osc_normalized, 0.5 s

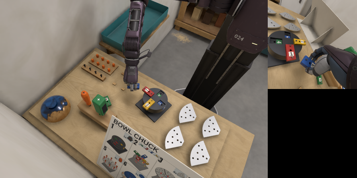R 443 -334 138, 0 0 -100, 86 51 0, 24, tips 13 20 105, 20 56 105, 6 56 105, -9 36 47, -18 35 43. Base. Camera 820 -94 854, -43 -27 -86, -56 83 2

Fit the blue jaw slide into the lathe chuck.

[-0.008, 0.125, 0.041, 0.001, 0.001, 0.465, 0.78, 0.000, 0.000, 0.000, 0.000, 0.000, 0.000, 0.000, 0.000, 0.000, 0.000, 0.000, 0.000, 0.000, 0.000, 0.000, 0.000, 0.000, 0.000]
